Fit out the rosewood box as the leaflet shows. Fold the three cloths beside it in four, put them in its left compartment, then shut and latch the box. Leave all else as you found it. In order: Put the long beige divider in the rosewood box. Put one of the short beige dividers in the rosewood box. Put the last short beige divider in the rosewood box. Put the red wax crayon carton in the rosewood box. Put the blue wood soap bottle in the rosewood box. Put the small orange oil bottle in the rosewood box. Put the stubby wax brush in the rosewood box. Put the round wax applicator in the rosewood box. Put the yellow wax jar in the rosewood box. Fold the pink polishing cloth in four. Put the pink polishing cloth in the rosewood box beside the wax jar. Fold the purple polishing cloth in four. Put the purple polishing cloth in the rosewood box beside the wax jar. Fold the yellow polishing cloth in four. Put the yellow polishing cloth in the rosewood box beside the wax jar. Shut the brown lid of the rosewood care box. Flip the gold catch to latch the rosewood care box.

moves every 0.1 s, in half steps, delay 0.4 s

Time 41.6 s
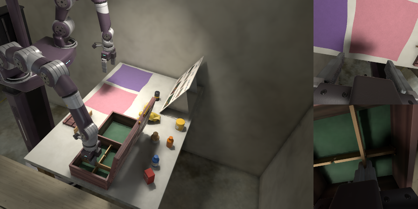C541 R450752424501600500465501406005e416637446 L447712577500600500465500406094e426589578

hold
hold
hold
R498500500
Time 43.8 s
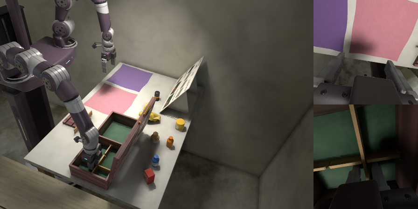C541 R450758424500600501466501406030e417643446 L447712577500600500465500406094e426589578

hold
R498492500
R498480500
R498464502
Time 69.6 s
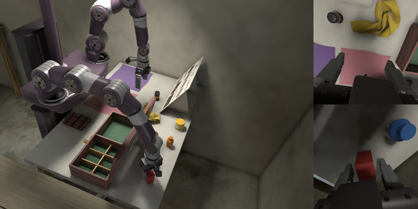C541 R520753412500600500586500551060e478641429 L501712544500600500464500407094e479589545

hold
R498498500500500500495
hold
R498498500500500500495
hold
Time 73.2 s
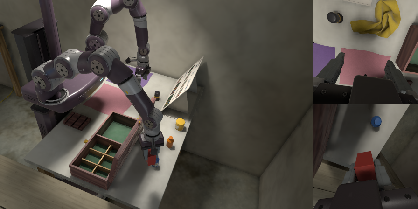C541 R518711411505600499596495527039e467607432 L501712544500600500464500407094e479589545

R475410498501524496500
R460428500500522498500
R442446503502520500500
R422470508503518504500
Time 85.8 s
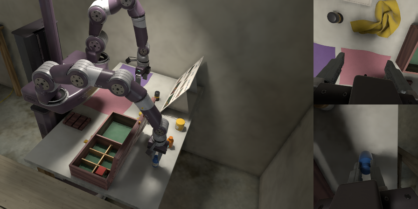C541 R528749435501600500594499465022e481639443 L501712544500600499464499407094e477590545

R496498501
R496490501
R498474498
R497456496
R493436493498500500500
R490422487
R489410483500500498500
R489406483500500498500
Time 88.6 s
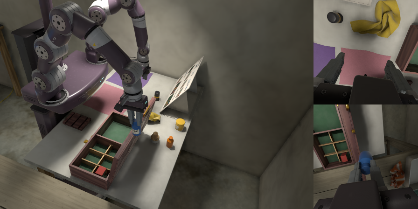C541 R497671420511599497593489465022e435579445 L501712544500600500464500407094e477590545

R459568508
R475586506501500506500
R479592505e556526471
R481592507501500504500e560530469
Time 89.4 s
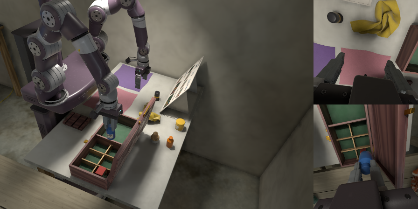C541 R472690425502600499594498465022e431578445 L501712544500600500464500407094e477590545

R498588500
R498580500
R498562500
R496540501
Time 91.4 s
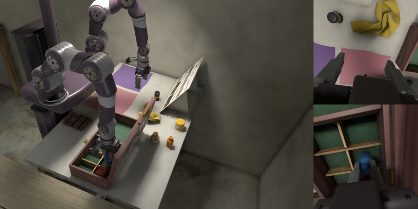C541 R469743426500600500594500465022e463616429 L501712544500600500464500407094e477589545

hold
hold
R498504500500500500520
hold
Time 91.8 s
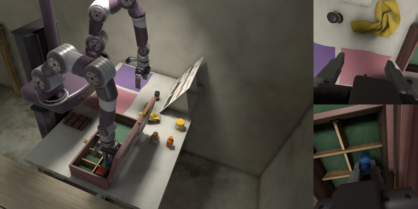C541 R469746426500600500594500466022e464619429 L501712544500600500464500407094e477589545

hold
hold
hold
hold
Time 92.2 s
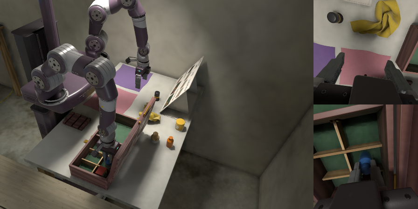C541 R469746426500600500594500465027e464619429 L501712544500600500464500407094e477589545

R498490502 L501502494500504500460
R498480500 L508504485500508500460
R498466500500502500500 L516506471500516500460
R496452499 L520510459500522500489
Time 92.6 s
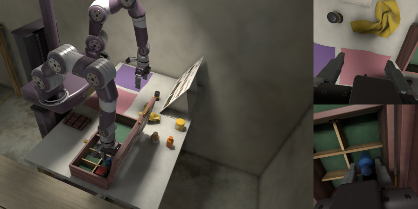C541 R469747426500600500594500465042e465620428 L501712544500600500464500407094e477589545

R491436497500504500500 L525512450500526500500
R485426494500508500500e455432511 L527512447500528498500
R476426489500514500500e447434508 L529512447500528498500
R467432485500520502500e444440504 L527514447498528498500
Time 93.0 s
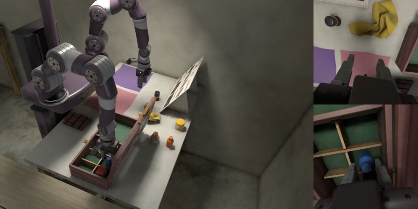C541 R469743426500600500594500465042e463616429 L503713541500600500459500409053e479590543

R461448480500528502500 L528514445498528500500
R458464476500532502500 L530514447500528500500
R455476472500534500500 L535514448500528498500
R453482471500536500500 L537514452498526498500
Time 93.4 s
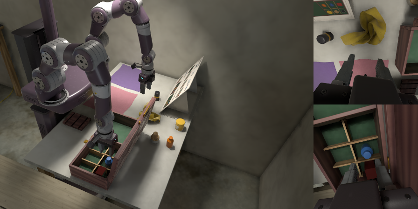C541 R466729425501600500592499460042e455603431 L509716530500600501442500419050e483594536

R451484471500536502500 L546516459498522498500
R451482471500536502500 L555518463500518500500
R453482471500536500500 L562518467500516500500
R453484471500538500500 L564518466498516498500
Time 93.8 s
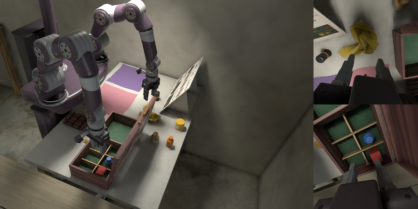C541 R458721420501600499581499441042e445595429 L516719519500600501427500432050e487599529

R451484471500538502500 L564518468498516498500
R451482471500536502500 L564518468500516498500
R453482471500536500500 L562516467500516498500
R451484471500536500500 L559516463500514498500
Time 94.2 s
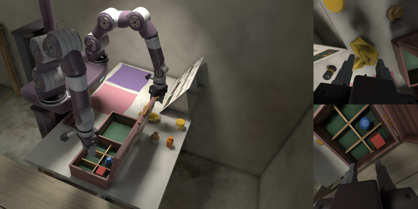C541 R449717414501600500563499422042e437592426 L527722511499600501418500443050e494607524

R451484471500536502500 L548518454500510498500
R451484471500536502500 L536518446500508498500
R451484471498536502500 L525516438
R451482471498538502500 L518514433
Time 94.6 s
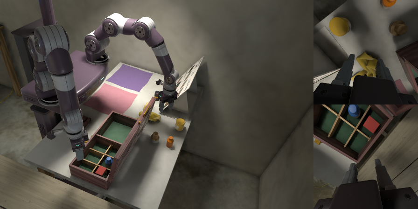C541 R440714408501600500541500409042e429589423 L541726503499600500412499453050e500616520

R451482473500538500500 L512516431
R451482471500536500500 L508516434
R451484471500536502500 L501518439
R453484473500536502500 L494520446
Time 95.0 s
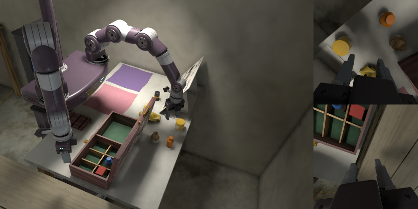C541 R430711401500600500516500401042e421587421 L549730492499600501409499459050e504626514

R456484474500534502500 L489520453
R458484476498532502500 L486518460
R467488483498524500500 L488512472498500498500
R478492489500516500500 L491506483
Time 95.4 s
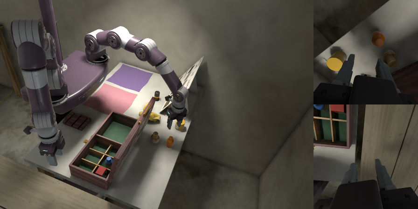C541 R421708395501600500490500401042e414585421 L551734478499600501409500459050e503636507

R489494496500508502500 L495502495
hold
R498498502 L500500502
hold
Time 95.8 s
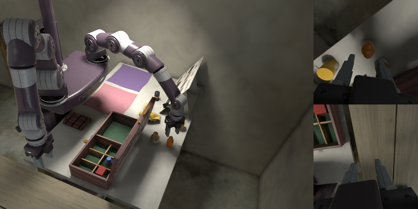C541 R413705390500600500469500405042e409584421 L549738469500600501409500459050e502642502

L498498502
hold
hold
R499498504 L499498504
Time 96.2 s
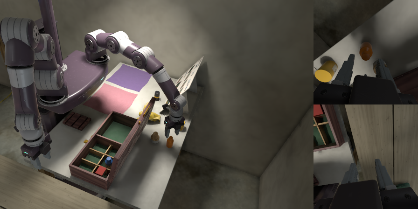C541 R412704389500600500465500406042e409584420 L548738468500600500409500459050e501642501

L501498506
R501498504 L501498506
hold
hold
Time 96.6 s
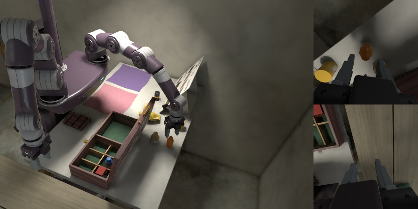C541 R412705389500600500465500406042e409584420 L548738468500600500409500459050e501642501

hold
L498502502500500500494
L498506500
L498512498
L498518498
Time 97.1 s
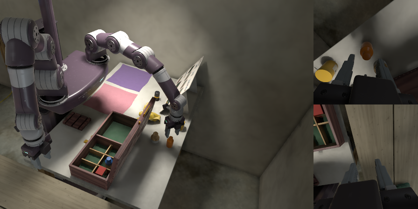C541 R412705389500600500465500406042e409584420 L549738469500600500409500459050e502642501

L498524500
L498524500
L498524502
L500520502
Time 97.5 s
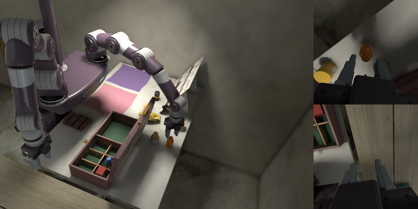C541 R412705389500600500465500406042e409584420 L548740468500600500409500459044e502644501

L500516502
L500508502
L498504502
hold
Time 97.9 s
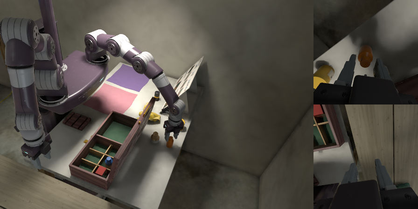C541 R412705389500600500465500406042e409584420 L548746468500600500409500459044e502649501

hold
L498498502498500498495
hold
L498498502500500500495
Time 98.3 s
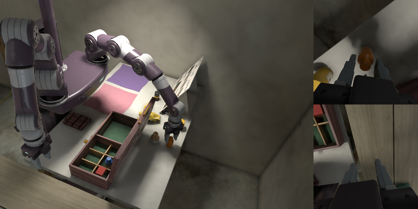C541 R412705389500600500465500406042e409584420 L549748468500600500409500459044e502652501

hold
L498498502500500500495
hold
L501498504500500500495
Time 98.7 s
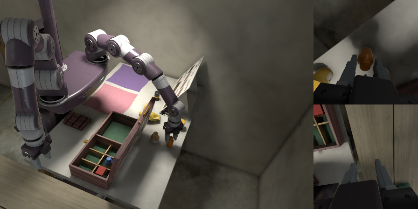C541 R412705389500600500465500406042e409584420 L548748468501600500409500459034e502651501

hold
L498502502500500500495
hold
L498504502500500500495
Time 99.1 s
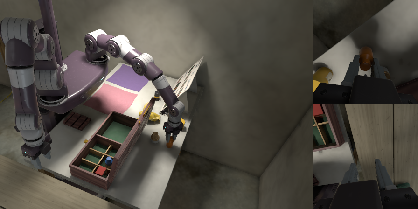C541 R412705389500600500465500406042e409584420 L548747468500600500409500459027e502651501

hold
L496504503500500500495
hold
L499504504500500500504
hold
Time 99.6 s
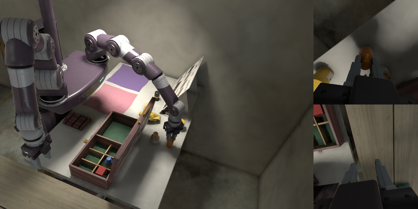C541 R412705389500600500465500406042e409584420 L549747468500600500409500459023e502651501

hold
hold
L498498502
L499492504
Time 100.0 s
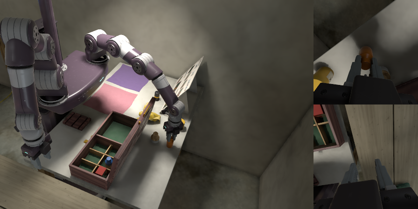C541 R412705389500600500465500406042e409584420 L549747468501600500409500459023e502651501

L499478504
L499462506
L501450518
L503444534
L505436550
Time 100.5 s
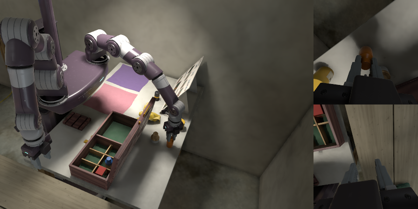C541 R412705389499600500465500406042e409584420 L549747468500600500409500459022e502650501

L505434562
L501438573
L492448580
L480462586
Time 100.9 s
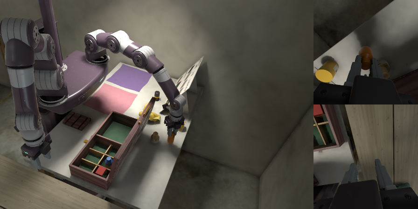C541 R412705389500600500465500406042e409584420 L549738471501600500409501459022e502640503

L471472587
L460478583
L448482574
L432486559
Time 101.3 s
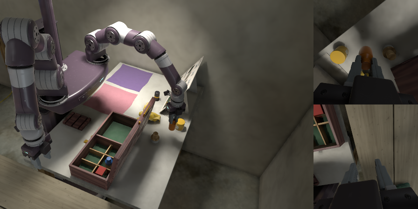C541 R412705389499600500465500406042e409584420 L549726485501600499409501459022e502625511

L418490545
L409492538500500502500
L406494534
R498498502 L409494526
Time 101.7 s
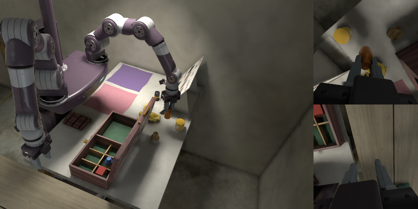C541 R412705389499600500465500406042e409584420 L541721502501600499409501459022e498613520

L409496514500502502500
L412496491500504502500
R498498502 L415498470500506502500
L418498454500506502500
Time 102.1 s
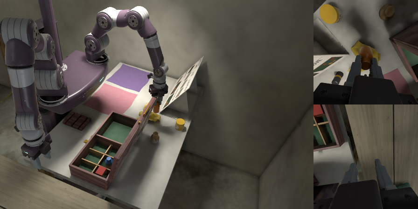C541 R412705389499600500465500406042e409584420 L524720510501600499409501458022e490603524

L419498445498508502500
L422500441498508502500
L428500436498508502500
L441500428498510502500
